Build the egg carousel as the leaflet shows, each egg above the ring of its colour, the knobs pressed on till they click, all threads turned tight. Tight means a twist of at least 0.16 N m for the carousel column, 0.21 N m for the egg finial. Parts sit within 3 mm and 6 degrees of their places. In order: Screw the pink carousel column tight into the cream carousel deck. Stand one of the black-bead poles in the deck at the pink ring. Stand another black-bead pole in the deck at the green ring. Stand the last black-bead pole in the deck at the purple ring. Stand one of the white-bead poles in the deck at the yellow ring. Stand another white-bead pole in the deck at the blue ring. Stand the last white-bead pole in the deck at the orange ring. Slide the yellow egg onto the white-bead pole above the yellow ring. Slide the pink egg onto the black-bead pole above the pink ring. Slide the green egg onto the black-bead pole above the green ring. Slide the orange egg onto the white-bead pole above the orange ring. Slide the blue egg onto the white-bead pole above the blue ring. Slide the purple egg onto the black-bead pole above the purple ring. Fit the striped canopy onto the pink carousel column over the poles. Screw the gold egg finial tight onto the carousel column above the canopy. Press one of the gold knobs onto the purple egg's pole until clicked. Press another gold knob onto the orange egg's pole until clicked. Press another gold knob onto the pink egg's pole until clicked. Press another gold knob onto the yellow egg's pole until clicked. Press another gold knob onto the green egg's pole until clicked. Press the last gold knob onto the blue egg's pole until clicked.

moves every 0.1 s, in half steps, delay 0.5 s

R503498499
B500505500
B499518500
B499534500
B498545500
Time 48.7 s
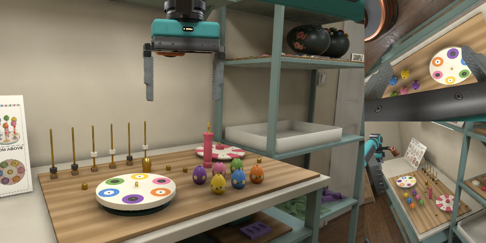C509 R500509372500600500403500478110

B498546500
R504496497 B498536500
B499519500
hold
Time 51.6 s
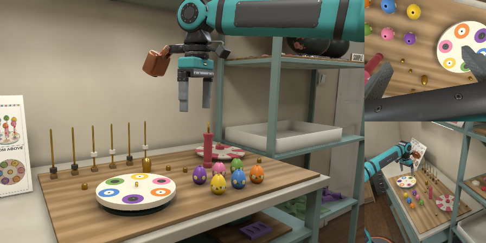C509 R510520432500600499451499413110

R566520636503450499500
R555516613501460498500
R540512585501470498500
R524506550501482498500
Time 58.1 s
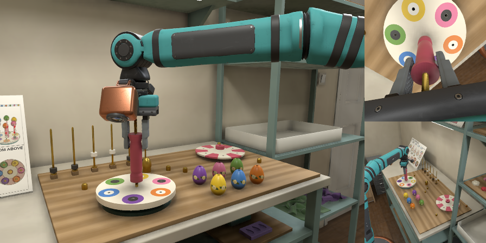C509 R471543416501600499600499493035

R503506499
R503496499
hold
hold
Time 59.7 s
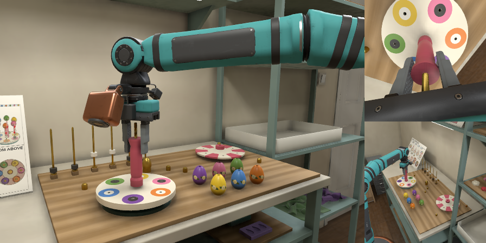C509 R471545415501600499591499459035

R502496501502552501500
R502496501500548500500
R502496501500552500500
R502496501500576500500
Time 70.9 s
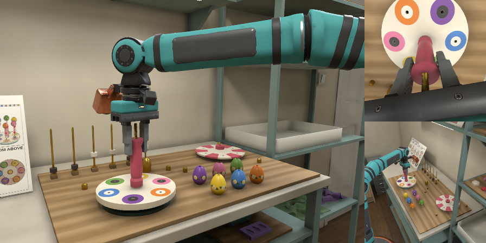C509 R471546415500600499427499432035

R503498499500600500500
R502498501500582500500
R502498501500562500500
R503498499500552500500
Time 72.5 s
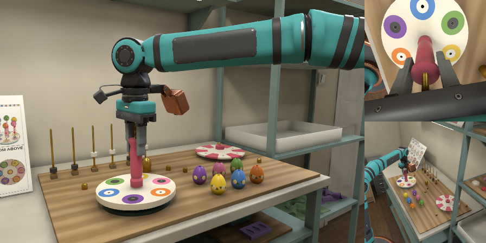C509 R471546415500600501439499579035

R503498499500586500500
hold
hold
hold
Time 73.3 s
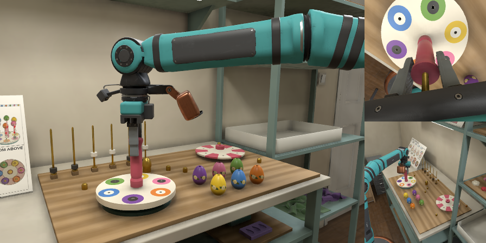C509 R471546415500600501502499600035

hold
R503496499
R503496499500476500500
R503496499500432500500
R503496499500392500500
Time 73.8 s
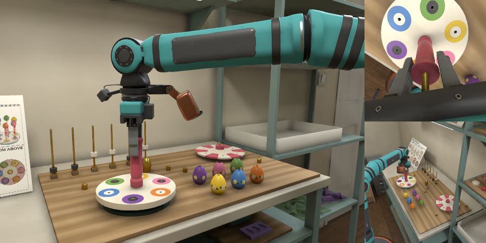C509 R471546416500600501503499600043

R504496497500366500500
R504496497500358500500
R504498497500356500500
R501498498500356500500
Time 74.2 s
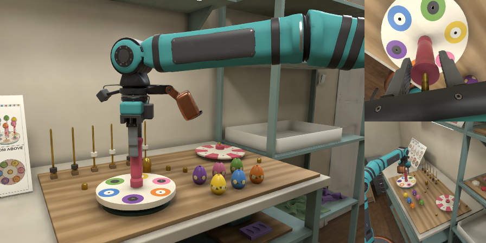C509 R470546416500600501497499600043

R501498498500356500500
R501496498499354502500
R504496497499354502500
R504496497499354502500
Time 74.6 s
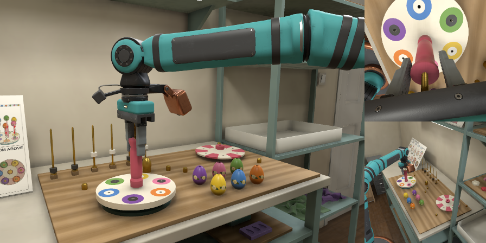C509 R471546415500600500425500566043

R504498497501356503500
R503498499501356503500
R503498499502356501500
R503496499500356500500
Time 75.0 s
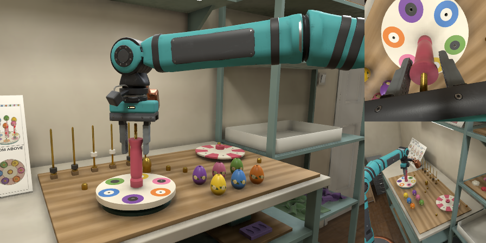C509 R470546415500600500400500501043

R501498498500356500500
R501498498500356500500
R503498499499356502500
R504496497500354500500
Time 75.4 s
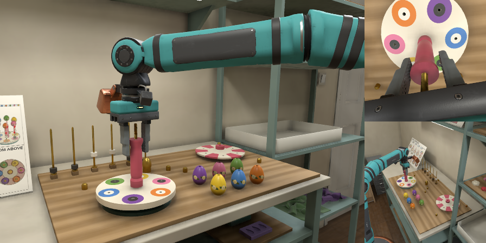C509 R470546415500600500431500428043

R504496497498354499500
R503496499498354499500
R503498499498356499500
R503498499500356500500
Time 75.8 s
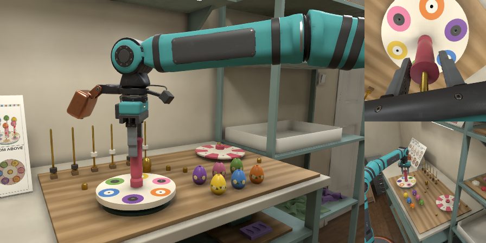C509 R470546415500600500504500400043

R504498497500356500500
R501496498500356500500
R501496498500356500500
R501496498500356500500
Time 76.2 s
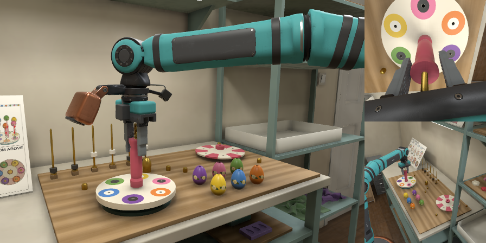C509 R470546415500600500576500435043

R503498499501356498500
R503498499501380498500
R503498499501422498500
hold
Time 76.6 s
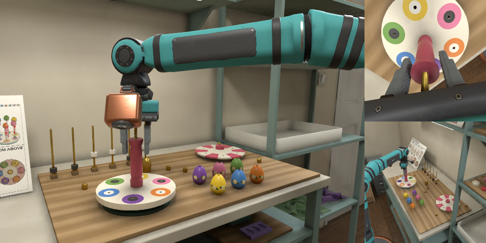C509 R471546415500600500600500510043

hold
R504496497500498500500
hold
hold
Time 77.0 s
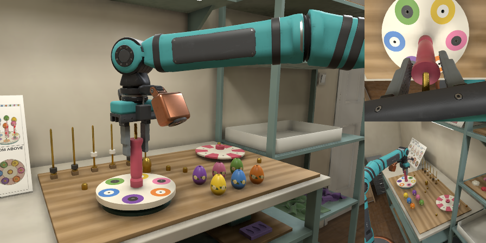C509 R470546415500600500566500575043

R503498499500546500490
R501498498500590500500
R501498498500628500500
R501498498500642500500
R501498498500646500500
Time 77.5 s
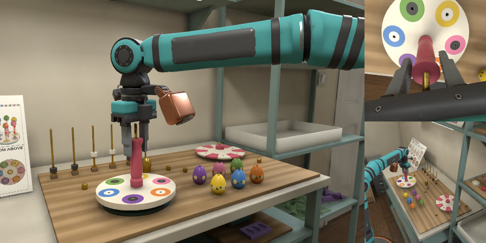C509 R471546415501600500558500581043

R501498498500646500500
R501498498502644501500
R501498498502644501500
R501498498502646501500
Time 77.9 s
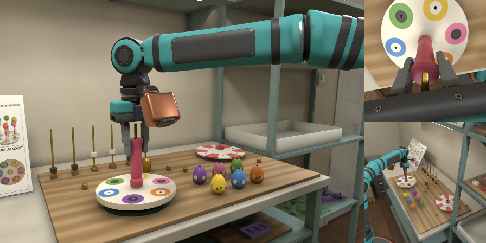C509 R471546415501600500589499546035

R501498498501646503500
R501498498501646503500
R501498498501644503500
R501498498502644501500
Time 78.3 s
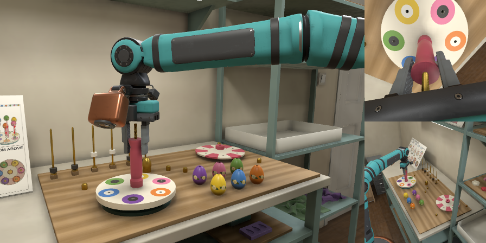C509 R471546415501600500594499467035

R502498496502644501500
R502498496502644501500
R502498496502640501500
R502498496500616500500
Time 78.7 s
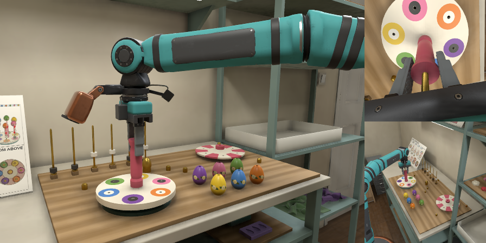C509 R471546415500600499541499409035

R502498496500586500500
R502498496500562500500
R501498498502552501500
R502498496502548501500
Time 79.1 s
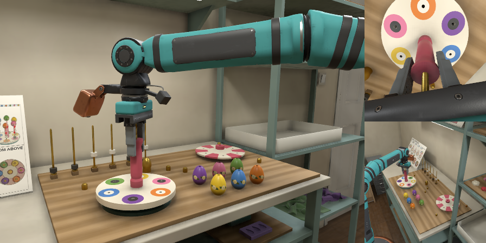C509 R471546415500600500462500407035

R502498496502552501500
R502498496500576500500
R502498496500606500500
R502498496500630500500
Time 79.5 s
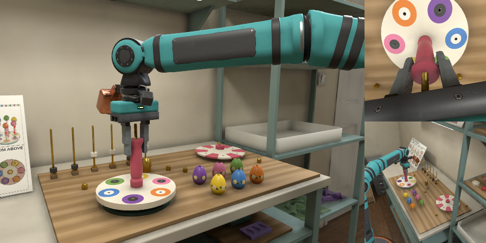C509 R471546415500600499422499437035

R502498496500642500500
R502498496501644498500
R502498496501646498500
R502498496501644498500
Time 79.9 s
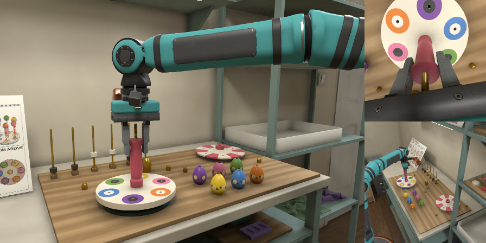C509 R471546415499600500405499467035

R502498496500640500500
R502498496500614500500
R502498496500586500500
R502498496500562500500
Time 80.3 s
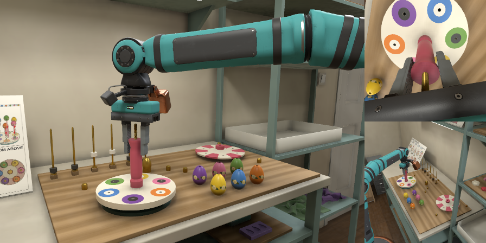C509 R471546415500600500410499543035

R502498496500552500500
R502498496500548500500
R502498496500544500500
R502498496500532500500
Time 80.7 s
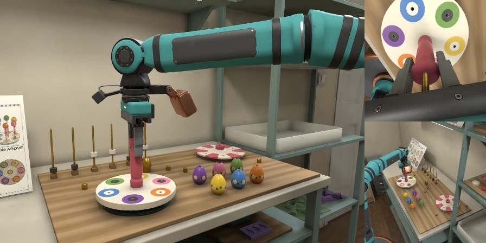C509 R471546415500600501462499593035

hold
hold
hold
hold
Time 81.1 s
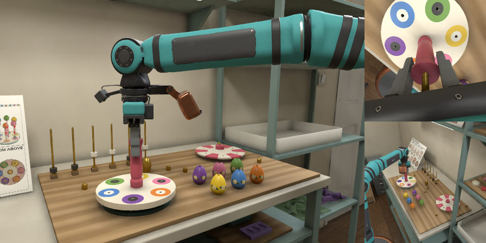C509 R471546415500600501492499600035

R503498499500500500500
hold
hold
hold
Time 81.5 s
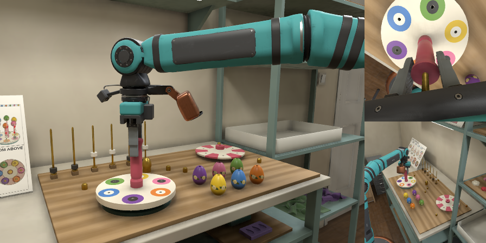C509 R471546415501600501504499600035

R501498498500500500508
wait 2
R504496497
R504496497500496500500
R504496497500464500500
R503498499500422500500
R501498498500384500500
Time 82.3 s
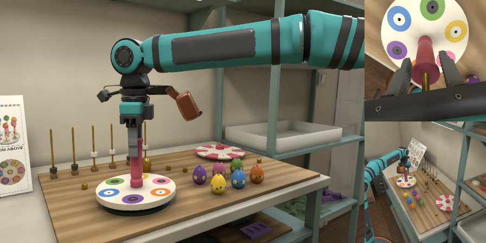C509 R470546415501600500504500600043

R501498498500366500500
R501496498500358500500
R503496499500356500500
R503496499499354502500
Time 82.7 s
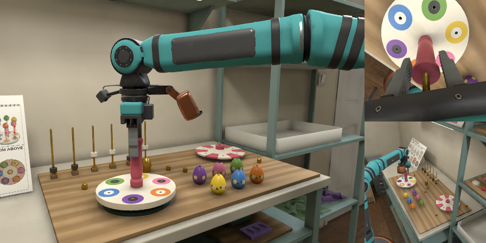C509 R471546415501600500488500599043

R504498497499354502500
R504498497499356502500
R504498497502356501500
R503496499502356501500
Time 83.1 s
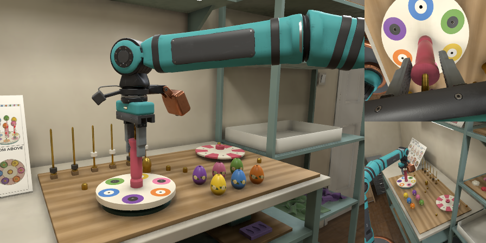C509 R470546415501600500429500571043

R503496499502354501500
R503496499499354502500
R503498499499356502500
R503498499499356502500
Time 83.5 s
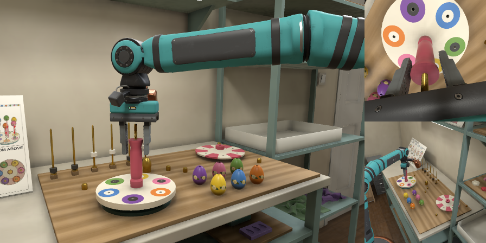C509 R470546415500600500400500497043

R501498498500356500500
R501496498500356500500
R501496498500356500500
R503496499500356500500
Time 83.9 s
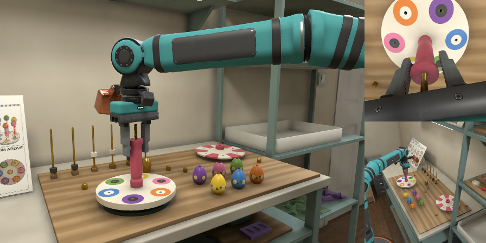C509 R471546415500600500434500425043

R503498499498354499500
R503498499498354499500
R503498499498354499500
R503496499500356500500
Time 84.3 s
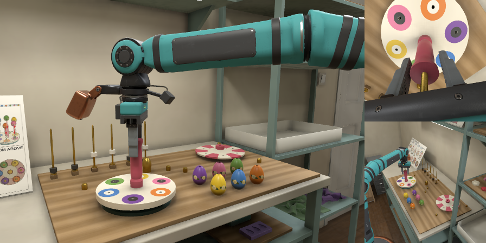C509 R470546415500600500509500400043

R504496497500356500500
R504496497500356500500
R503498499500356500500
R503498499500356500500
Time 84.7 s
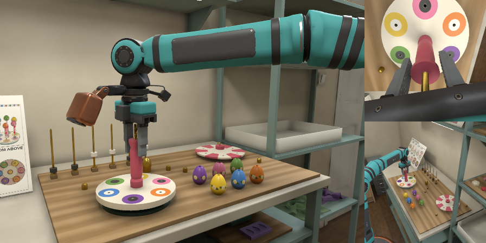C509 R470546415500600500579500438043

R503498499500356500500
R501498498501386498500
hold
R501498498501472498500
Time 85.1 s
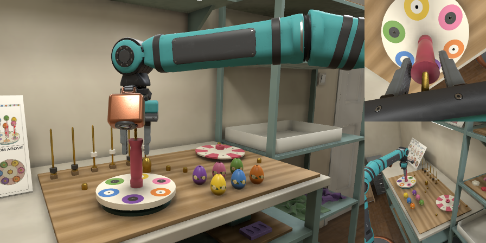C509 R471546415500600500597500524043

hold
hold
hold
R503496499500546500490
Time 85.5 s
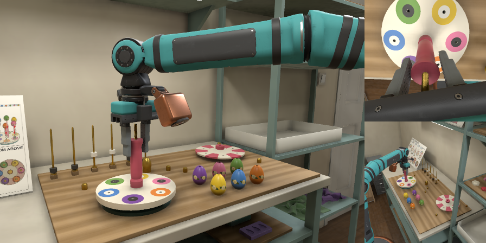C509 R471546415500600500563500578043

R503496499500590500500
R502496496500628500500
R502496496502642501500
R502496496502646501500
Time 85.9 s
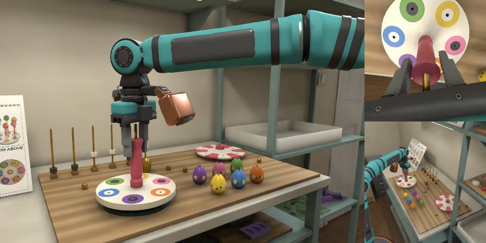C509 R470546415501600500558500582043

R502496496502640501500
R502496496499616502500
R502496496499586502500
R502496496499562502500
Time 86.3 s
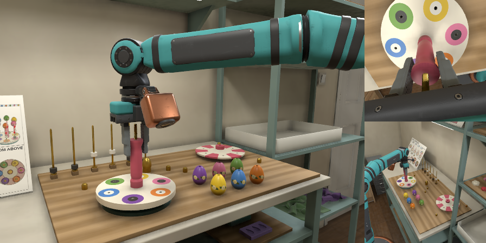C509 R471546415501600500589499547035

R502496496500552500500
R502496496500548500500
R501496498502554501500
R501496498502578501500
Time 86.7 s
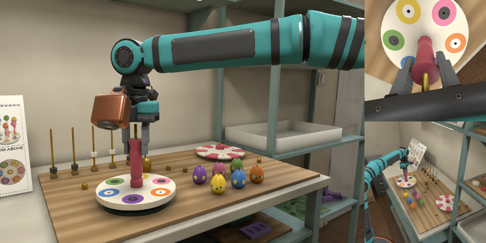C509 R471546415501600500597499475035

R501496498502608501500
R501496498500630500500
R501496498501642503500
R501496498502644501500
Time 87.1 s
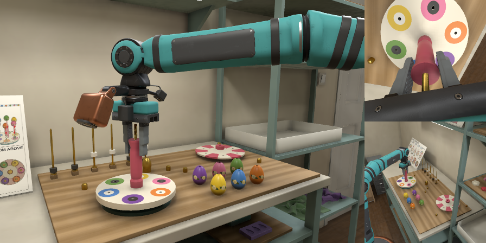C509 R471546415501600499585499447035

R501496498502646501500
R501496498502646501500
R501496498502646501500
R501496498502646501500
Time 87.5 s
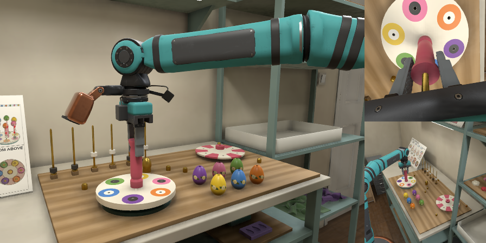C509 R471546415500600499532499405035

R501496498502640501500
R501496498502614501500
R501496498500586500500
R501496498500562500500
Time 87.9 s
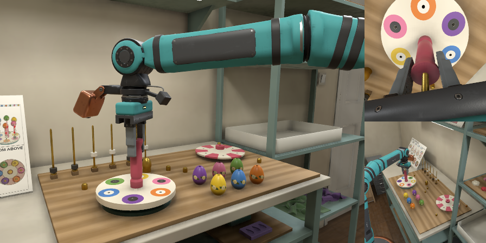C509 R471546415500600499453499412035

R503496499500552500500
R503496499501548498500
R503496499501554498500
R501496498500578500500
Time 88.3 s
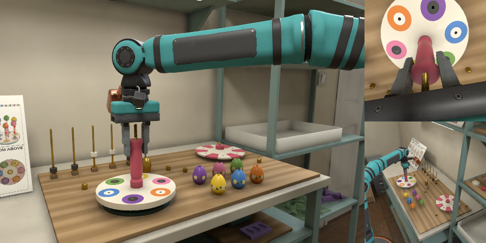C509 R471546415499600500408499461035

R501496498500608500500
R501496498500630500500
R503496499500640500500
R503496499500644500500
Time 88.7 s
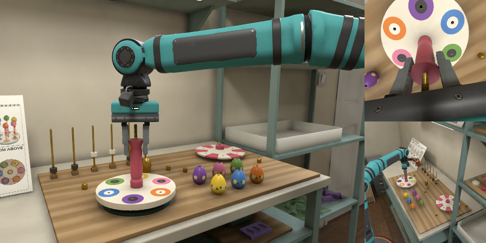C509 R471546415500600500401500490035

R503498499500646500500
R504496497501646498500
R504496497500638500500
R502496496498600499500
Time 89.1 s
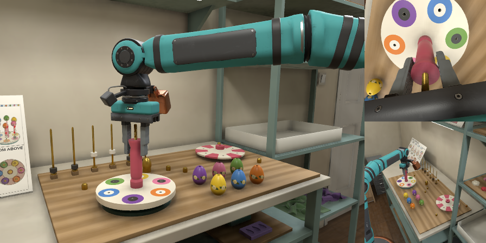C509 R471546415500600500410500543035

hold
R502496496498520499500
hold
hold
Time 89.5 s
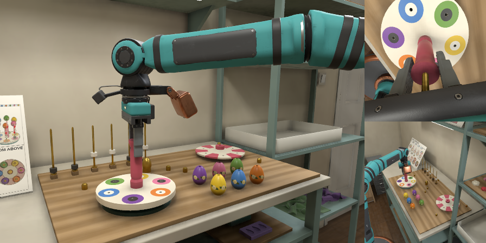C509 R471546415500600501469499595035

hold
R503496499500500500508
hold
hold
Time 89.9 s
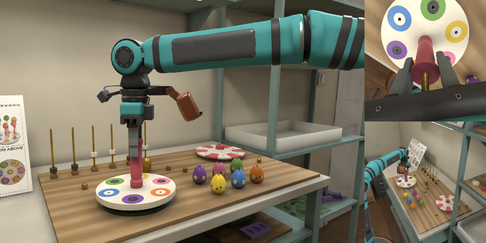C509 R471546415500600500503500600035

R503498499
R503498499500474500500
R501498498500430500500
R501498498500388500500
R501498498500364500500
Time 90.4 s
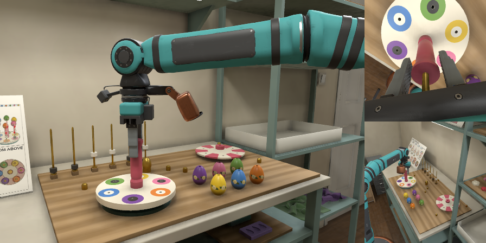C509 R471546415501600500503500600043

R504496497500356500500
R504496497501354503500
R504496497501354503500
R503498499501354503500
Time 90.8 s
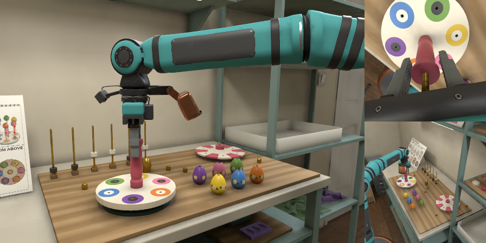C509 R471546415501600500483500599043

R503498499500354500500
R503498499500354500500
R503496499500352500500
R503496499499352502500
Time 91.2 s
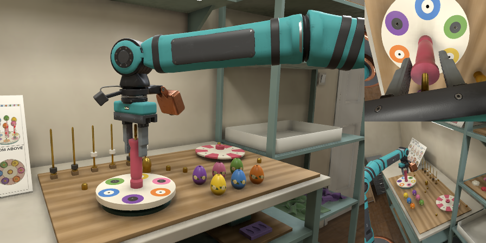C509 R471546415500600500418500557043

R503496499499352502500
R503498499499354502500
R503498499499354502500
R504498497499354502500
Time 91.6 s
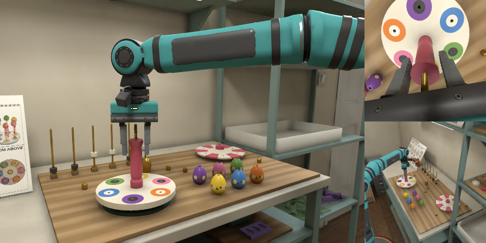C509 R471546415500600500402500479043

R504496497500354500500
R502496496500354500500
R501496498500354500500
R501498498499354502500
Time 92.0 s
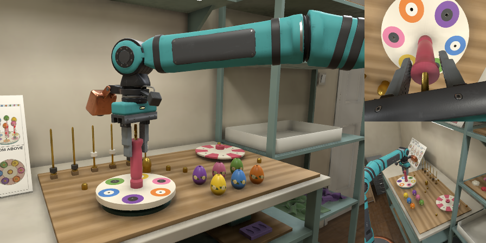C509 R471546415500600500450500413043

R503498499499354502500
R503498499500354500500
R503498499500378500500
R503498499500422500500
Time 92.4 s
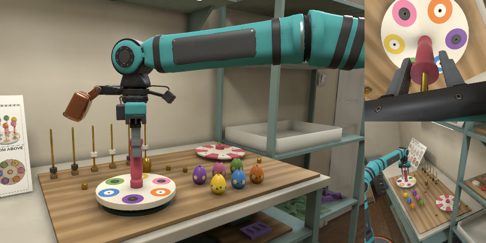C509 R471546415500600500529500404043

R503496499498464499500
R503496499
hold
hold
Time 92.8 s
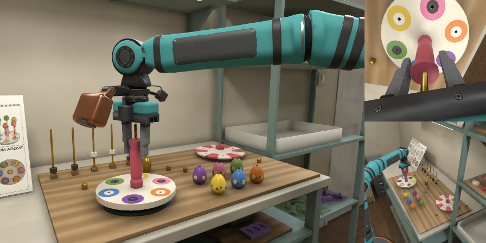C509 R471546415500600500590500456043

R503496499500500500490
hold
hold
hold
